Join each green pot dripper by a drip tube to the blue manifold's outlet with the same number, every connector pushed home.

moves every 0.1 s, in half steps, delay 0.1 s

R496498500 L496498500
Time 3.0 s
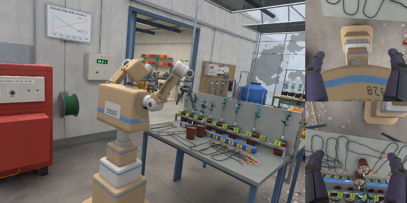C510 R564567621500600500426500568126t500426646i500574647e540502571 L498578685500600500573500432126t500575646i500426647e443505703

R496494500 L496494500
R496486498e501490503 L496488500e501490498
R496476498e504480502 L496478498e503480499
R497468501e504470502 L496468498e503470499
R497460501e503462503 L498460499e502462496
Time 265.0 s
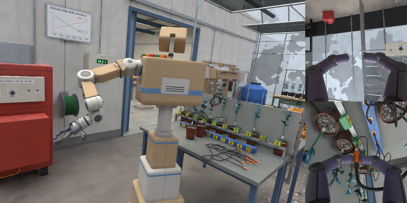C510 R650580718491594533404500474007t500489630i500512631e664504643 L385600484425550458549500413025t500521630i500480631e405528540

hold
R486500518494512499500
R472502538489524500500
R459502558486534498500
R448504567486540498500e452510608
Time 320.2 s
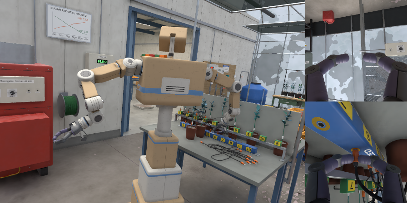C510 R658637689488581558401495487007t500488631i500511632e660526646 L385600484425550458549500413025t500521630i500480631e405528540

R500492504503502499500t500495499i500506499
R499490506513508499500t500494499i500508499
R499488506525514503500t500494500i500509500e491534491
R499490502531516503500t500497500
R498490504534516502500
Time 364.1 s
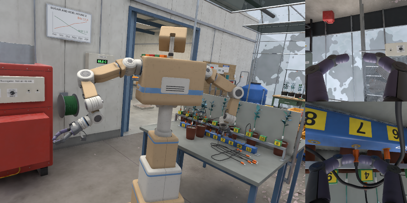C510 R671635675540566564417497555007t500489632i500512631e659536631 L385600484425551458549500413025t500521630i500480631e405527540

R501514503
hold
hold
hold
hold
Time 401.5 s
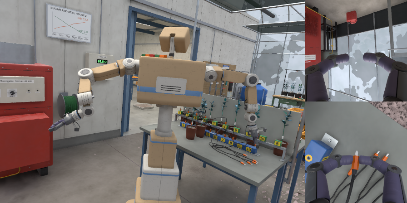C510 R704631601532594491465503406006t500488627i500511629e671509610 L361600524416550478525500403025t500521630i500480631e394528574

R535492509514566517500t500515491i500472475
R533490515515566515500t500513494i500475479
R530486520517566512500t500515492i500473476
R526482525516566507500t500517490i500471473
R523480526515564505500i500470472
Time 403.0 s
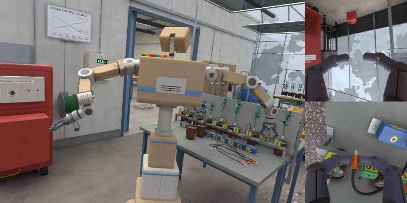C510 R732617618522597514422509562008t500486629i500510629e670513610 L361600524416550478525500403025t500521630i500480631e394528574

R558488506522556466500t500508497i500484487
R559492505519554462500t500509496i500483486
R554496502516548463500t500511494i500480483
R547496499509538469500t500517490i500476483
R529496500505524480500t500518488i500473479
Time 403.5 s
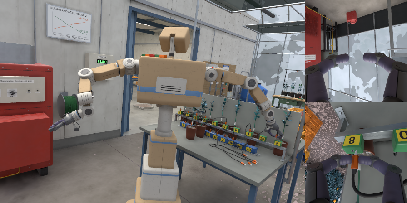C510 R748614619557581512466510593007t500487628i500510629e670515611 L361600524416550478525500403025t500521630i500480631e394527574

Rt500520487i500471476
R499498502500502496500t500518488i500472478
R497498501t500515491i500475483
Rt500512494i500480488
Rt500509495i500483490
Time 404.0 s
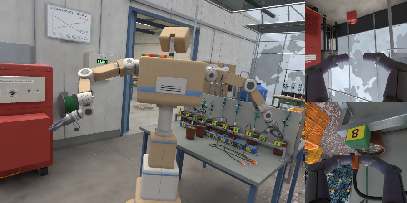C510 R753614619566575507477511597006t500488628i500511630e670518612 L361600524416550478525500403025t500521630i500480631e394527574

Rt500510495
Ri500482489
R496496498
hold
hold
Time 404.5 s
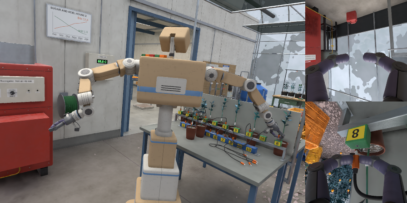C510 R752614618566575507477511597007t500488629i500511630e670518612 L361600524416550478525500403025t500521630i500480631e394528574

hold
hold
hold
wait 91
R501500503511500485500
R504504502521500472500
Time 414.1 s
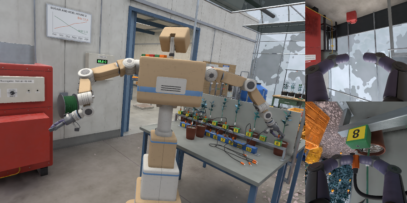C510 R753614618567574508477510597007t500488629i500511630e670518612 L361600524416550478525500403025t500521630i500480631e394528574

R502504501516500479500t500512493i500480487
R500502500
R498504499t500510494i500482489
R497504501
R497504501
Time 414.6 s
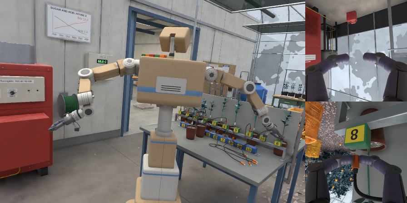C510 R753615618576564514478504597007t500488629i500511630e669523611 L361600524416550478525500403025t500521630i500480631e394527574

R499506502
R499504502
R497504501
Rt500513493i500479486
Rt500515491i500476483
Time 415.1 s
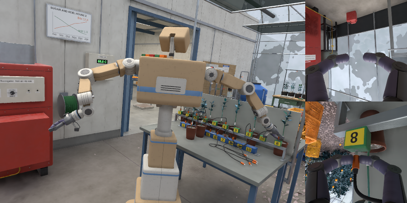C510 R753617618576564514478504597007t500488629i500511630e668525611 L361600524417551478525500403025t500521630i500480631e394527574

Rt500517489i500473480
Rt500519487i500471476
R499504502t500521484i500467471
R499510502
R499518502i500467472
R497522501
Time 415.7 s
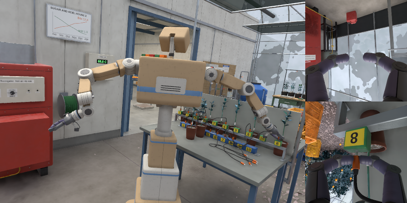C510 R753617618576563514478504597006t500489628i500511629e668526611 L361600524417551478525500403025t500521630i500480631e394527574

R497524501
R497524501
R499524502t500520487i500468475
R499522502
hold
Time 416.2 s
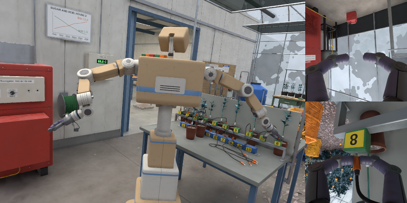C510 R753618618576563515478504597005t500490626i500511628e667529611 L360601524417551478525500403025t500521630i500480631e394528574

hold
hold
R499506502499500502500
R499494502502500501500
R502490501512500499500
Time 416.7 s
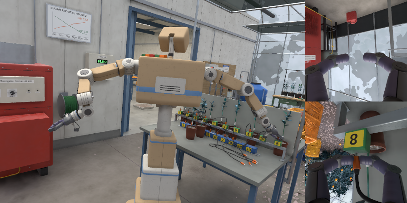C510 R753617619576563515478504597005t500489627i500511629e667528611 L361601524417551478525500403025t500521630i500480631e395528574

R504490502521500496500
R502492501517500497500t500519486i500469475
R497498501t500516489i500472480
R497500501t500513492i500477485
R499504502t500510495i500481489
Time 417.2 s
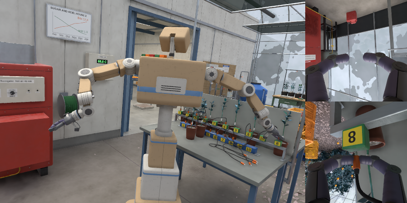C510 R754617619577560521478494597006t500489628i500511630e667528610 L361600524417550478525500403025t500521630i500480631e394528574

R499506502i500482490
R497508501t500511494i500480488
Rt500513492i500477484
Rt500515490i500474481
Rt500517489i500472478
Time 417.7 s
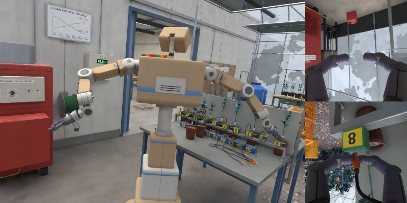C510 R754617619577560521478494597006t500489628i500511630e667530609 L361600524417551478525500403025t500521630i500480631e394527574

Rt500519487i500469475
Rt500521485i500467472
R499512502
R497516501
R497520503t500520486
R497524501e489526506
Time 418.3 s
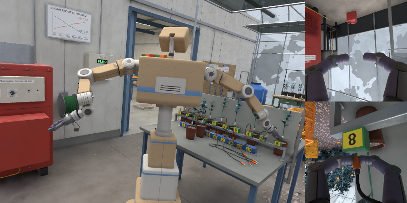C510 R754617619578559521478494597005t500490627i500511629e666531609 L361601524417551478525500403025t500521630i500480631e394527574

R497524501e491524505
hold
R499522502
hold
hold
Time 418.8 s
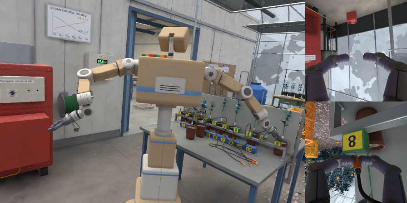C510 R753618619578559522477494597005t500490626i500512629e665533610 L360601524417551478525500403025t500521630i500480631e394528574

hold
R499506502
R499494502
R497486501499500508500
R493480501497500516500
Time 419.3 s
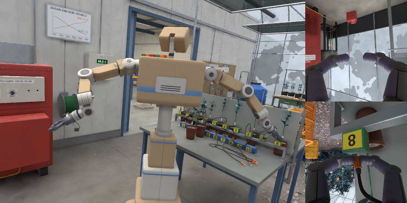C510 R753618619577561521478494597005t500490627i500512630e666530610 L361600524416550478525500403025t500521630i500480631e395528574

R491476500495500522500t500518488i500468474
R491478500494500524500t500519488i500468473
R494484499496500518500t500520487i500467472
R497490501497500512500t500518489i500469475
Rt500515491i500472479
